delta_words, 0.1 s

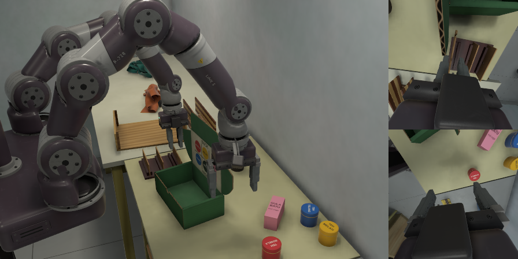R 69 605 822, -1 100 0, 98 1 20, 94. L -99 730 1262, 3 99 -12, -96 -1 -30, 24. Base. Camera 821, -2 47 88, 100 4 0

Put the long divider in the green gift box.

R right 0 L down 2 B500500500
